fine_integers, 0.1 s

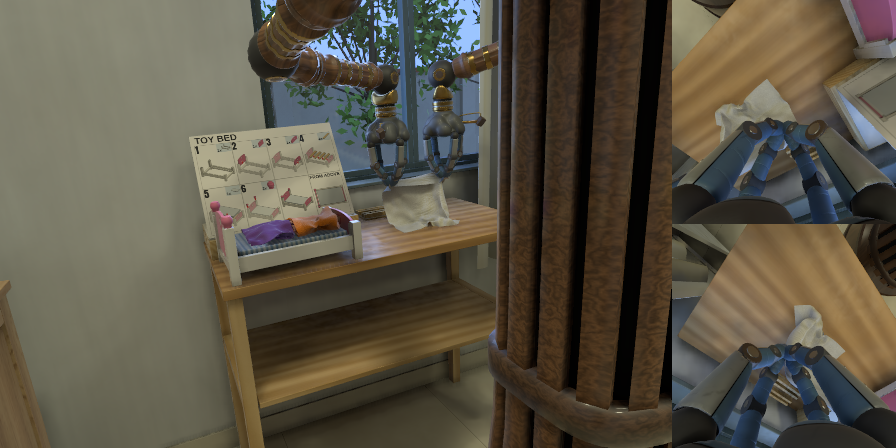R 722 -295 908, -1 0 -100, 3 100 0, 4, tips 0 -9 179, 8 2 179, 1 14 180, -10 -1 179. L 728 -109 907, -1 0 -100, -14 99 0, 0, tips 0 8 179, 10 -2 179, 1 -12 180, -12 2 180. Base. Camera -446 514 1144, 90 -34 -26, -37 -92 -8
72214,-29521,90771,-469,-31328,4,376,0,-945,17904,765,170,17882,148,1391,17964,-1040,-96,17918,72751,-10907,90673,2213,-31222,-12,35,0,782,17855,984,-195,17947,98,-1213,17957,-1197,151,17957,0,0,0

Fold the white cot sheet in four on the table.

74266,-29543,89743,-467,-31393,37,0,0,1139,16551,-2134,49,15721,-45,-1712,15854,1933,-23,15743,74814,-10936,89560,2236,-31289,19,0,0,-1221,16483,-2114,2,15698,40,1862,15823,1883,-39,15825,5,-2,-2
